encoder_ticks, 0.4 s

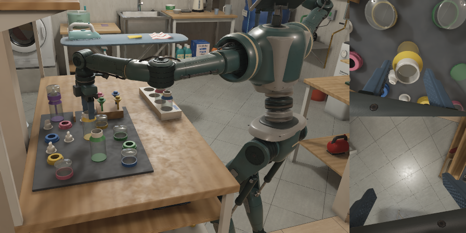R joints -2 113 25 99 -63 107 -161, 346 -436 350, 0 0 -100, 0 100 0, 110. L joints 79 83 -78 65 -91 90 -119, 388 646 118, 1 0 -100, -98 19 -1, 55. Torso joints 417. Base. Camera -602 1170 639, 64 -63 -44, -69 -72 3
2029,3331,2335,3176,1337,3271,215,110,2941,2994,1165,2791,1009,3069,694,55,417,0,0,2048

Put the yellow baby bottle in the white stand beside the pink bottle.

2029,3331,2335,3176,1337,3271,215,110,2941,2994,1165,2791,1009,3069,694,29,417,0,0,2048
